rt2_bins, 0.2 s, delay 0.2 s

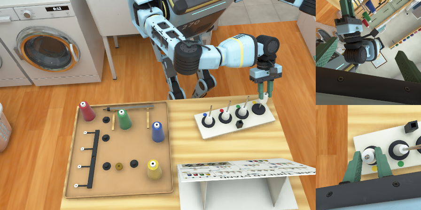R 568 36 127, 49 -11 -87, -21 -98 0, 26. L 616 184 317, -27 -89 -38, 50 -46 73, 110. Base. Camera 954 -587 1008, -52 20 -83, 44 89 -6

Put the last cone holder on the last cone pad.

0 128 128 113 128 128 128 255 128 128 128 128 128 128 0 128 128 128
